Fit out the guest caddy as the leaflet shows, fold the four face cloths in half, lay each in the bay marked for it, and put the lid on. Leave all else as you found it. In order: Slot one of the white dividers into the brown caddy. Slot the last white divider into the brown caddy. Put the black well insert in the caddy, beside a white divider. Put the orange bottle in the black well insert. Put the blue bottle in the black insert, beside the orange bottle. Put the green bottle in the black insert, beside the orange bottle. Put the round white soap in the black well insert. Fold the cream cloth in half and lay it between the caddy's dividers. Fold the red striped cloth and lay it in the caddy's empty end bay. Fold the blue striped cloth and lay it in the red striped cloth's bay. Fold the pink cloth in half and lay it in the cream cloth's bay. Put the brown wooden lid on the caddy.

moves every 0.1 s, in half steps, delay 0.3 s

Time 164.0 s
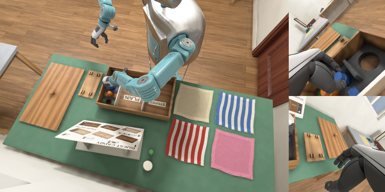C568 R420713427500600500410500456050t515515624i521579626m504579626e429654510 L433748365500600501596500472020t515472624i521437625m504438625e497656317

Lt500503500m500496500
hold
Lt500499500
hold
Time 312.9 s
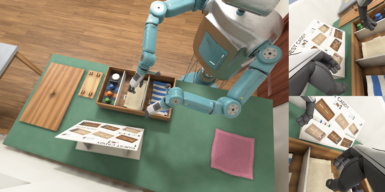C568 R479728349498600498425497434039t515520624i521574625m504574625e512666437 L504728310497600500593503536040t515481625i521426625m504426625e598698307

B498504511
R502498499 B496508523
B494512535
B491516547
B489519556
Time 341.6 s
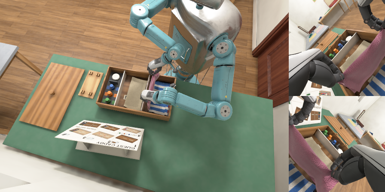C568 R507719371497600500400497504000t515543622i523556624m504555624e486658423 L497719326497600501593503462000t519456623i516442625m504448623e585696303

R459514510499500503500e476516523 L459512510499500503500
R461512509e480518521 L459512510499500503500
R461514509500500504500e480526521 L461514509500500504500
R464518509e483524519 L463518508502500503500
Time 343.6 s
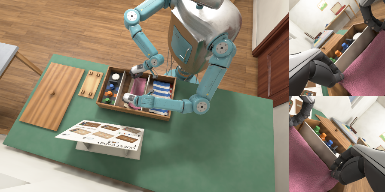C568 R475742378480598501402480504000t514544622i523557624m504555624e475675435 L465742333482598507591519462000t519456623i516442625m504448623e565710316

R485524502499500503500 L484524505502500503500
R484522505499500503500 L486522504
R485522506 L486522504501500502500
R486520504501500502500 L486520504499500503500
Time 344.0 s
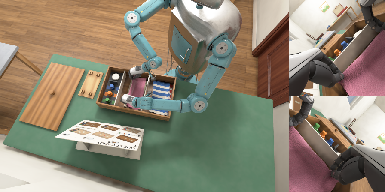C568 R472747379477597501403477504000t514544622i523557624m504555624e475678436 L461747334479597508590523463000t519456622i516442625m504448623e563712319

R488518503 L488518503499500503500
R489514502499500503500 L490516503
R492514502499500503500 L491514501501500502500
R494512501 L492512502
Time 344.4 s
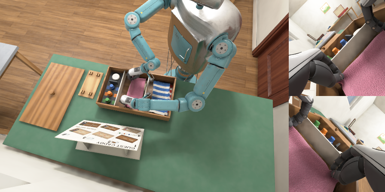C568 R468752380476597501403476504000t514544622i523557624m504555624e475681437 L458752335477597509590525463000t519456622i516442625m504448623e561714321

R494510501 L494510501
R494508501 L496506500
L497504499
hold
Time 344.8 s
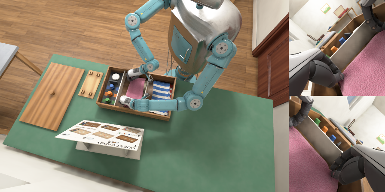C568 R467755380475597501403475504000t514544622i523557624m504555624e475683437 L456755335476597510589526463000t519456622i516442625m504448623e559714323

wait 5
R502500499
hold
hold
hold
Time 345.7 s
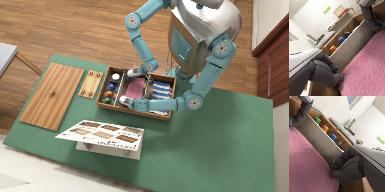C568 R466756380474597501403474504000t514544622i523557624m504555624e475683437 L456756335476597510589526463000t519456622i516442625m504448623e559714324

R499494498t504519491i497486494m501494497 L500492500t499480490i503519492m501504498
R500488500t502506497i497495498m500500499 L500486500t498494497i503510496m500496500
R500488500t501490502i498506501m500508501 L500488500t496511501i504497499m500491501
Rt501484502i498509501m500510501 Lt496517502i504492500m500491501
Rt501482503i499510501m500510501 Lt494518502i503491500m500486502
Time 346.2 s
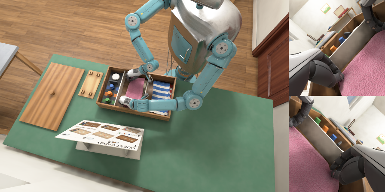C568 R466755380475597501403474504000t514544622i523557624m504556624e475683437 L456755335476597510589526463000t519456622i516442625m504448623e559714324

Rt500489501i500506500m500505500 Lt498512501m500492501
Rt500496500i500502500 Lt499504500i501497500m500495501
hold
Lt500499500
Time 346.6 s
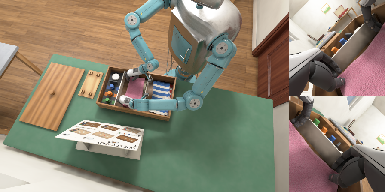C568 R466754380474597501403474504019t515531624i521565625m504565625e475682438 L456754335476597510589526463017t516469624i520436625m504438624e559714323

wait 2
R500496500 L500496500
R500492500 L500492500
R500488500 L500488500
R500484500 L500484500
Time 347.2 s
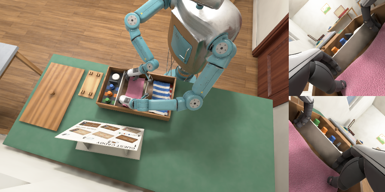C568 R466754380474597501403474504025t515527624i521567625m504567625e475682437 L456754335476597510589526463025t515473624i521433625m504433625e559714323

R500480500 L499480498
R500476500 L500474500
R500466500501500497500 L500468500499500498500
R502458499500500496500 L502460499499500494500
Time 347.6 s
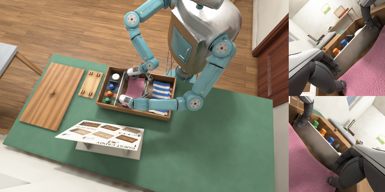C568 R466751380474597501403474504025t515527624i521567625m504567625e474681438 L456751335476597510589526463025t515473624i521433625m504433625e559713323

R502450499498500489500 L502450499497500490500
R501444502498500485500 L504444500495500487500
R496446509500500484500e483460526 L511444491494498485500
R488454519501500486500t500498500i500502500m500502500 L521450481494496485500
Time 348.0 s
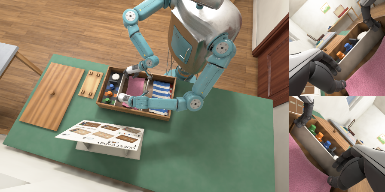C568 R466743380477597501403477504025t515527624i521567625m504567625e473677439 L456743335479597509590523463025t515473624i521433625m504433625e558711321

R473470537501498490500 L536466463497492490500
R461486553501496495500t500497500i500503500m500503500 L550480450500486496500
R451494563501496497500 L560490440501482497500
R447496568499496498500t500497500i500503500m500503500e475486584 L563492434501482497500
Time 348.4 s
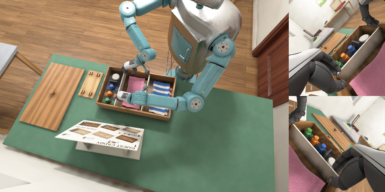C568 R465733382487599501401487504026t515526624i521567625m504567625e469670444 L460733332488599505592513464025t515473624i521433625m504433625e556704318

R446498570501496497500e480484585 L566494430500482496500
R446498570501496497500t500497500i500503500m500503500e485486587 L567494432500482496500
R446500570501496497500e490490587 L567492432501482497500
R446500570501494497500t500497500i500503500m500503500e495492588 L565494433501484497500e567480473
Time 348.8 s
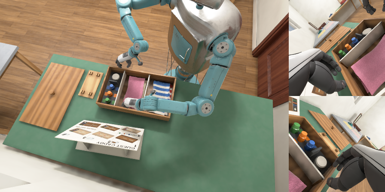C568 R455732395489599500401489501032t515523624i521570625m504571625e463667460 L472730319489599503596511476025t515473624i521433625m504433625e567703311

R446498570e501494585 L565492433501484497500
R444498571499496498500t500497500i500503500m500503500e507494584 L565492433501482497500
R447500572501496497500e510496582 L567494432500482496500
R446498570501496497500t500497500i500502500m500502500e514496580 L566494430500482496500
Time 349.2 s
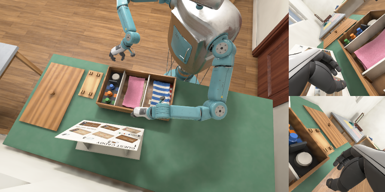C568 R444732410491600500400491497038t515521624i521573625m504574625e461665478 L486729305491600502599509488025t515473624i521433625m504433625e582701305

R446498570501496497500i500502500m500502500e517498573 L565492433501482497500
R444498571499496498500t500497500i500502500m500502500e521498573 L565492433499482498500
R446498570499494498500t500497500i500503500m500503500 L565492433498482497500
R446498570 L567492432500482496500
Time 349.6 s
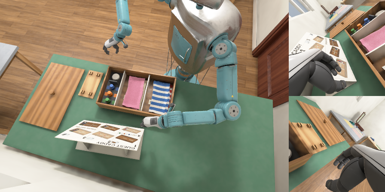C568 R433731424493600500400493494043t515518624i521576625m504576625e463664495 L500728291493600501600507501025t515473624i521433625m504433625e595695302

R446500570501496497500t500497500i500503500m500503500 L567494432501482497500
R446498570501496497500 L564494431501482497500
R450498566501496497500t501497500i500503500m500502500 L561494437501482497500
R455498558500496500500m500502500e517496529 L555492443499484498500
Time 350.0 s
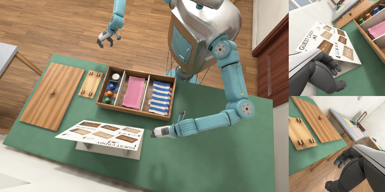C568 R421731439495600500401495491049t515515624i521579625m504579625e467664509 L514726277495600500599505514025t515473624i521433625m504433625e607689301

R462500550500496500500t500498500i500502500m500502500 L547494450499488498500
R467498542t500498500i500502500m500502500 L540496456499490498500
R472500535499498498500 L531498466499490498500
R479500528 L524498474501492497500
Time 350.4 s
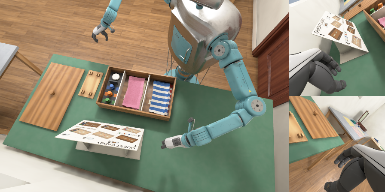C568 R411731452496600500401496487055t515512624i521582625m504582625e472665517 L526724264496600500597504525025t515473624i521433625m504433625e615682301

R488500516 L514498485
hold
hold
R500500500 L500500500
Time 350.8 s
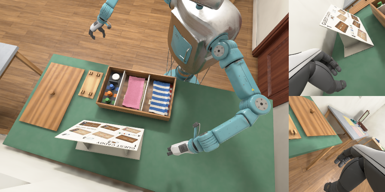C568 R406731459497600499401497486057t515511624i521583625m504583625e474665520 L532724258497600500595503531025t515473624i521433625m504433625e618678302

hold
B501499502
B503493507
B507485515
B511477523
B515470530
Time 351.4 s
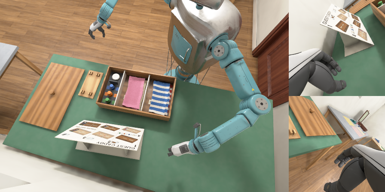C568 R406730459497600499401497486057t515511624i521583625m504583625e473665520 L533724258497600500595503531025t515473624i521433625m504433625e618678302

B518463537
B521457544
B524452549
B527448554
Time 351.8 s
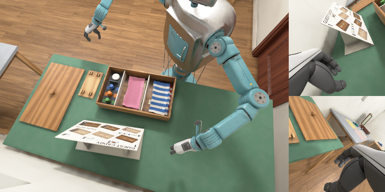C568 R396730453497600499402497480058t515511624i521583625m504583625e460665519 L536724261497600500593503537025t515473624i521433625m504433625e618678310

B530444558
B532441561
B532440563
B533439564
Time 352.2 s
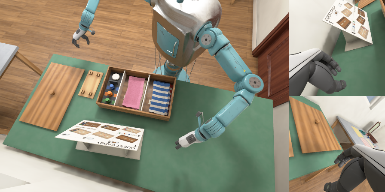C568 R376730439497600499406497466058t515511624i521583625m504583625e430665513 L543724269497600499586503551025t515473624i521433625m504433625e617678330

B533438564
B532439563
B531441561
B530444558
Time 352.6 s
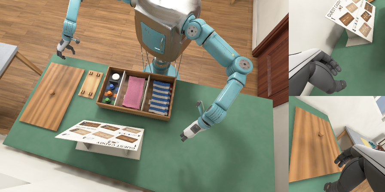C568 R353730416497600498414497448058t515511624i521583625m504583625e392665499 L549724280497600499575503566025t515473624i521433625m504433625e610678354

B528447555
B525451550
B522457545
B519463538
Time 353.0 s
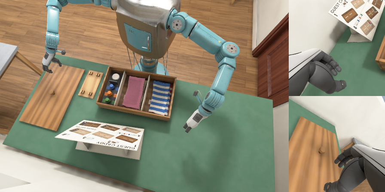C568 R336731389498600498425497433058t515511624i521583625m504583625e358665478 L553724292498600498562503579025t515473624i521433625m504433625e600678376

B515469532
B511476524
B508484517
B504492509
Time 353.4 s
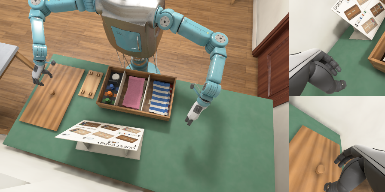C568 R326731367498600498435497424058t515511624i521583625m504583625e336665458 L555724302498600498550503587025t515473624i521433625m504433625e589678391

hold
hold
hold
hold
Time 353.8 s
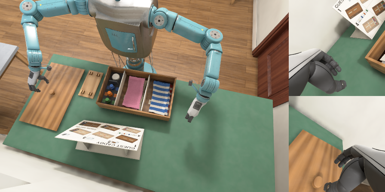C568 R323731358498600497440497420058t515511624i521583625m504583625e328665450 L555724305498600498545503589025t515473624i521433625m504433625e585678397

hold
hold
R500514500i500499500
R500532500t500502500i500498500m500498500
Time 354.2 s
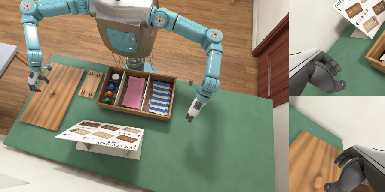C568 R323731358498600497440497420058t515511624i521583625m504583625e328665450 L555724306498600498545503589025t515473624i521433625m504433625e585678397

R498550501t500505500m500499500
R498558501502500499500t500503500i500498500m500498500
R498558501t500504500i500497500
R498552501t500508500i500494500m500497500
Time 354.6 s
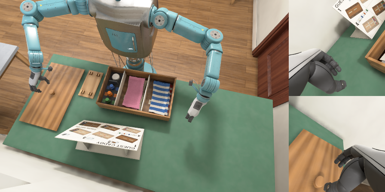C568 R323734358498600497440497420057t515511624i521583625m504583625e328666449 L555724306498600498545503589025t515473624i521433625m504433625e585678397

R501544502t500501500i500499500m501500500
R501538502t500504500i500497500m500498500
R500534500t500496500i500501500
R499532498t500498500m500498500e504506486
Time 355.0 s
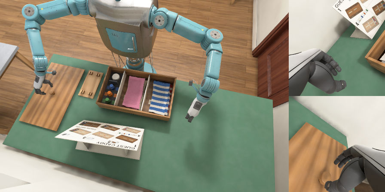C568 R323745359499600498440498420049t515516624i521579625m504581625e329670447 L555724306498600498545503589025t515473624i521433625m504433625e585678397

R500528500
R500520500
hold
hold
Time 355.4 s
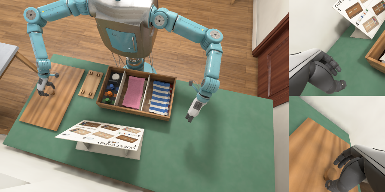C568 R323753359499600498440498420047t515516624i521578625m504579625e329673445 L555724306498600498545503589025t515473624i521433625m504433625e585678397

hold
Rt500505500i500494500m500495500
Rt500511500i500489500m500489500
Rt500511500i500488500m500488500
Rt500510500i500494500m500493500
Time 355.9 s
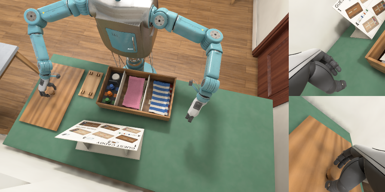C568 R323755359499600498440498420048t515516624i521578625m504579625e330673444 L555724306498600498545503589025t515473624i521433625m504433625e585678397

Rt500499500i500499500m499500500
Rt501508498i500493498m500497499
Rt502519494i499485495m500493497
R500502500t503528490i499480493m501489496
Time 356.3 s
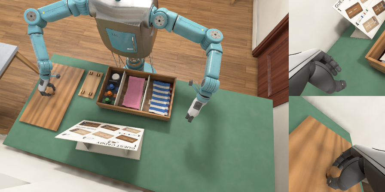C568 R323755359499600498440498420030t515525625i521569626m504569626e330673444 L555724306498600498545503589025t515473624i521433625m504433625e585678397

Rt502520494i499485496m501492497
Rt501517495i499487497m501493498
hold
Ri499487496
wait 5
R501500502
R501496502
R501494502t502519495i499486496
R501488502t502522493i499484495m500492497
R501480502t502524492i499483495m500491497
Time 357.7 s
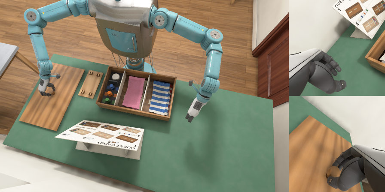C568 R323755359499600498440498420027t515526624i521567625m504569625e330673444 L555724306498600498545503589025t515473624i521433625m504433625e585678397

R502472499t502526491i499482494m500490496
R502468499t503528490i499480493m500488496
R503468501
R501462502
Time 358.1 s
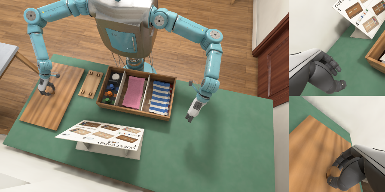C568 R323754359499600499440498420026t515526624i521567625m504568625e329673444 L555724306498600498545503589025t515473624i521433625m504433625e585678397

R503462501
R504464502
R504468502
R501470502
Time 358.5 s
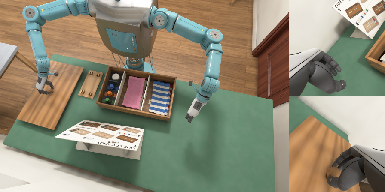C568 R323748359499600498440498420026t515526624i522566625m503567625e329671446 L555724306498600498545503589025t515473624i521433625m504433625e585678397

R501474502
R501478502
R503482501
R503486501
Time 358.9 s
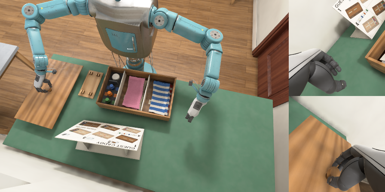C568 R324742360499600498440498420026t515526624i522566625m503567625e328669448 L555724306498600498545503589025t515473624i521433625m504433625e585678397

hold
R500492500
hold
hold
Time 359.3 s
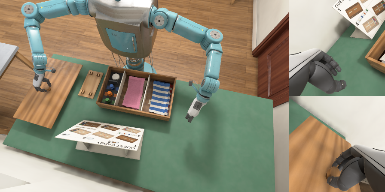C568 R324740360499600498440498420026t515526624i522566625m503567625e328668449 L555724306498600498545503589025t515473624i521433625m504433625e585678397

hold
hold
hold
hold
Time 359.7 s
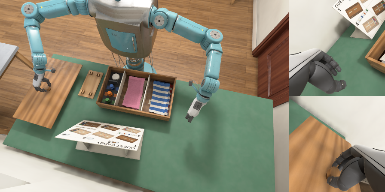C568 R324740360499600498440498420026t515526624i522566625m503567625e328668449 L555724306498600498545503589025t515473624i521433625m504433625e585678397

hold
hold
R501494502
Rt502529490i498481494m502489496
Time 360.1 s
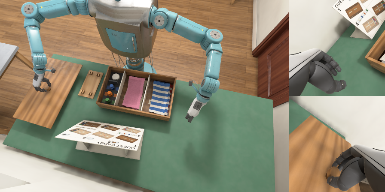C568 R324740360499600498440498420026t515526624i522566625m503567625e328668449 L555724306498600498545503589025t515473624i521433625m504433625e585678397

hold
hold
R503494501
R503494501501502502500
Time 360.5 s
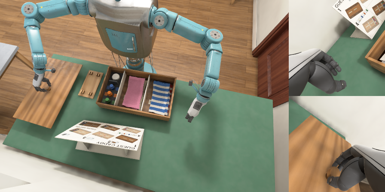C568 R324740360499600498440498420026t515526624i521566625m504567625e328668450 L555724306498600498545503589025t515473624i521433625m504433625e585678397

R501492502
R502492503500500500500
R503492505500498500500
R504492507
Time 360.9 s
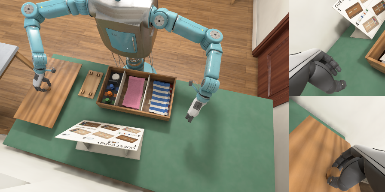C568 R324740360498600499439498421026t515526624i521566625m504568626e328668449 L555724306498600498545503589025t515473624i521433625m504433625e585678397

R505488509500496500500
R507486512
R510484517500496500500
R512484521500494500500
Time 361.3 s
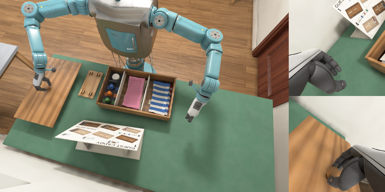C568 R325739361498600499440498420026t514526624i521566626m504568626e328668450 L555724306498600498545503589025t515473624i521433625m504433625e585678397

R513482523500492500500
R515480526500492500500
R517476529500492500500
R521474532500490500500
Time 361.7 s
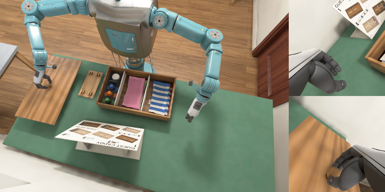C568 R326737365498600498443498418026t515526624i521566626m504568626e327668454 L555724306498600498545503589025t515473624i521433625m504433625e585678397

R524474534500488500500
R525474536502486499500
R528474537502484499500
R530474536500482500500
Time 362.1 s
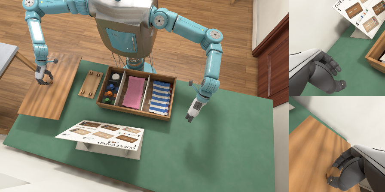C568 R330733371498600498449497414026t515526624i521566626m504568626e327668462 L555724306498600498545503589025t515473624i521433625m504433625e585678397

R534476531500478500500
R537478527500476500500
R539482524502474499500
R543486522502474499500
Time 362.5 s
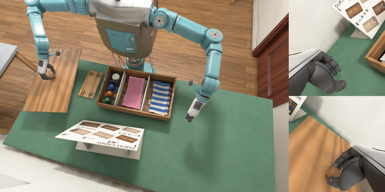C568 R336729379499600498459498409026t515526624i521566626m504568626e327668471 L555724306498600498545503589025t515473624i521433625m504433625e585678397

R544488516500472500500
R545490511500470500500
R548492507500468500500
R550494503500468500500
